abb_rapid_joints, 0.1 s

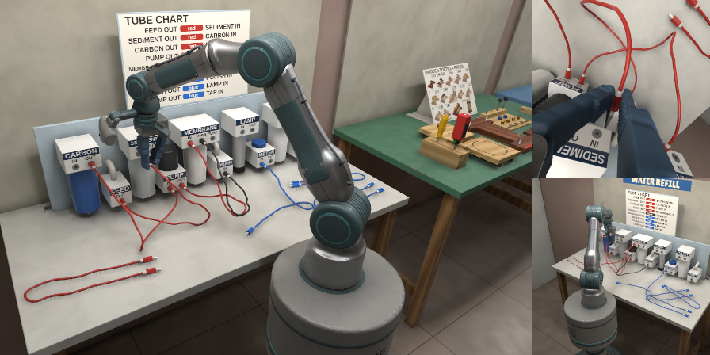R joints -42 27 87 -2 59 22, 488 399 214, 10 5 -99, -35 94 1, 12. Torso joints 96. Base. Camera -648 506 796, 80 -35 -49, -37 -93 6
MoveAbsJ [-41.7,27.4,87.5,-1.8,58.9,22.2], vmax, fine, tool0;
g_MoveTo 11.6;
Set_torso [95.9];
Set_base [0.0,0.0,0.0];

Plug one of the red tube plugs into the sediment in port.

MoveAbsJ [-40.8,31.3,81.6,-3.3,61.2,28.7], vmax, fine, tool0;
g_MoveTo 2.1;
